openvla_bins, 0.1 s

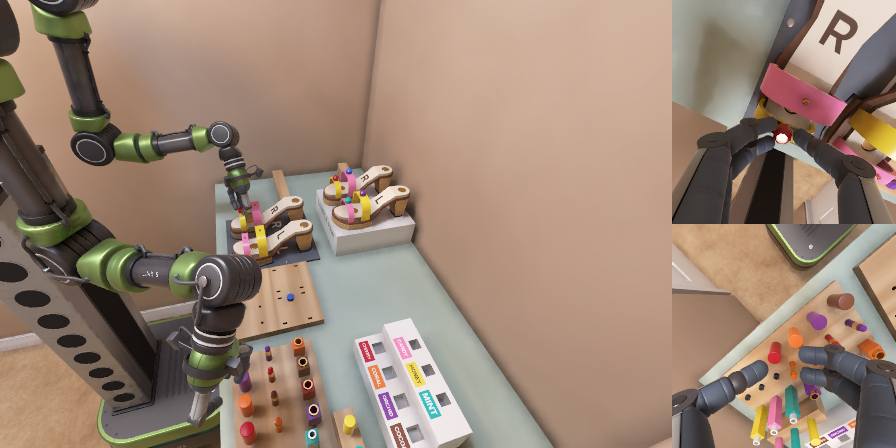R -193 293 555, -5 76 65, 32 -60 73, 28, tips 0 -24 129, 12 22 130, -12 22 131. L -308 -51 1030, -12 73 67, 61 58 -53, 17, tips 0 18 145, 12 -16 146, -12 -16 146. Base. Camera 1539, 5 -76 -64

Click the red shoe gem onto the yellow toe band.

128 128 128 128 128 128 58 128 128 128 128 128 128 128 128 128 128 127 127 127 129 127 39 128 129 128 128 128 128 128 128 128 128 128 128
